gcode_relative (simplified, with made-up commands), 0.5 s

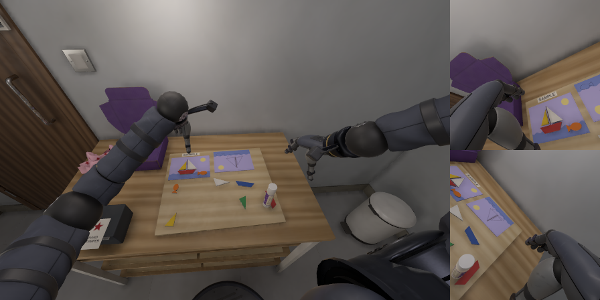R 388 -369 219, 4 -2 -100, 100 1 3, 96, tips 15 -12 123, 21 106 124, 4 106 125, -13 107 122, -28 104 102. L 610 -33 229, 0 0 -100, -100 0 0, 96, tips 15 12 123, 21 -106 124, 4 -106 125, -13 -107 122, -28 -104 102. Base. Camera 128 -25 632, 67 -22 -71, -32 -95 0

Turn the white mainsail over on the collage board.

T1 G91 G1 X28.5 Y-12.9 Z-6.0 A-5.5 B-3.9 C2.4 S96.0
